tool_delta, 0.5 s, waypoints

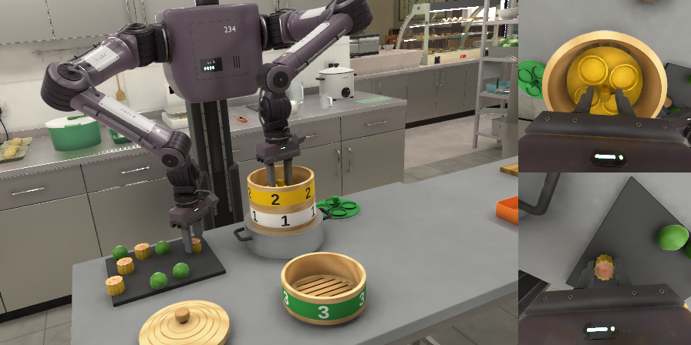R -224 549 1029, 0 100 0, -46 0 -89, 34. L 23 412 1077, 0 100 0, -85 0 -53, 40. Base. Camera 584, -3 33 94, 100 8 0

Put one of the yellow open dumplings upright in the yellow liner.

R502499444500500500499 L500500500 B500500500
